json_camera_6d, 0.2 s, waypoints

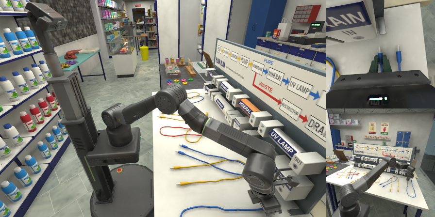R 378 362 576, 42 78 46, 1 51 -86, 12. Base. Camera 635, -5 -86 -51
{"arm": {"position": [0.378, 0.362, 0.576], "rotation": [0.909, -0.361, -0.207, 0.005, 0.507, -0.862], "gripper": 0.012}, "base": [0.000, 0.000, 0.000]}

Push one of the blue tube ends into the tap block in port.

{"arm": {"position": [0.377, 0.356, 0.572], "rotation": [0.910, -0.360, -0.206, 0.005, 0.506, -0.862], "gripper": 0.000}, "base": [0.000, 0.000, 0.000]}
